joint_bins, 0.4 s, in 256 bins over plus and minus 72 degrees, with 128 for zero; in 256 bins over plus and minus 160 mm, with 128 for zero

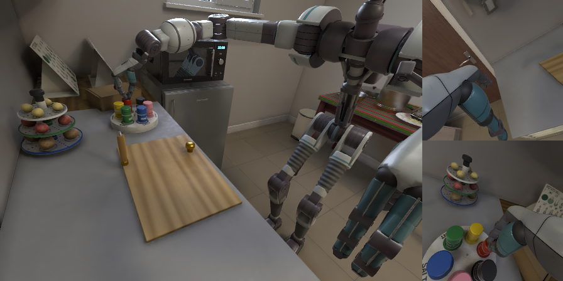R joints 111 78 -95 90 63 -55 56, 739 -642 941, 0 7 -100, 84 -53 -4, 0, tips 20 48 153, 30 62 154, 6 63 153. L joints 82 60 -42 115 56 -86 42, 718 321 1080, 0 0 -100, -100 0 0, 119, tips 22 14 152, 30 -130 154, 6 -130 154. Torso joints 452. Base. Camera 1030 312 1311, -56 -63 -53, -78 61 10

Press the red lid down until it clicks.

133 123 129 128 128 120 130 0 128 128 128 128 128 128 128 128 128 127 129 128 129 129 129 128 255 128 128 128 128 128 128 128 128 128 129 128 128 128
